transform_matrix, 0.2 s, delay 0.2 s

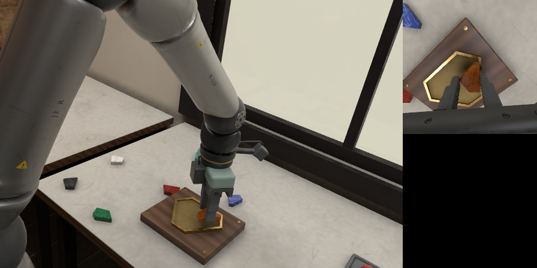R 436 -96 62, 0 0 -100, -60 -80 0, 31. Camera -86 -412 544, 73 51 -45, 62 -78 13
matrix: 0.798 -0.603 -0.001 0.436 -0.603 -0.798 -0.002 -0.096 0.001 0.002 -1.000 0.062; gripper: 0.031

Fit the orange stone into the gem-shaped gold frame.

matrix: 0.803 -0.596 -0.001 0.436 -0.596 -0.803 -0.002 -0.096 0.000 0.002 -1.000 0.056; gripper: 0.025
